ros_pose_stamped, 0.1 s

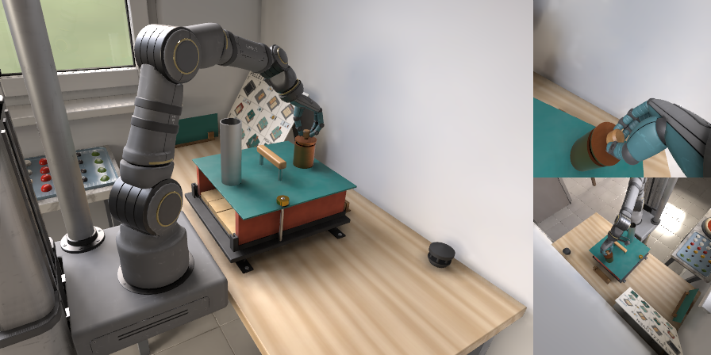R 520 150 241, 1 1 -100, 94 -35 0, 14, tips 14 26 104, 18 54 105, 4 51 104. Base. Camera -42 -590 601, 45 75 -48, 87 -50 4
pose: {position: {x: 0.5205, y: 0.1498, z: 0.2413}, orientation: {x: -0.822, y: -0.570, z: -0.008, w: 0.002}}
gripper: {position: 0.0142}
thumb: {thumb_x: 0.0135, thumb_y: 0.0256, thumb_z: 0.1041}
index: {index_x: 0.0176, index_y: 0.0535, index_z: 0.1050}
middle: {middle_x: 0.0037, middle_y: 0.0513, middle_z: 0.1045}
base: {forward: 0.0000, left: 0.0000, turn_left: 0.000}

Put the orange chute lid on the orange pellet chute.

pose: {position: {x: 0.5201, y: 0.1497, z: 0.2355}, orientation: {x: -0.822, y: -0.570, z: -0.008, w: 0.002}}
gripper: {position: 0.0002}
thumb: {thumb_x: 0.0159, thumb_y: 0.0461, thumb_z: 0.0968}
index: {index_x: 0.0168, index_y: 0.0387, index_z: 0.0998}
middle: {middle_x: 0.0034, middle_y: 0.0449, middle_z: 0.1014}
base: {forward: 0.0000, left: 0.0002, turn_left: 0.000}
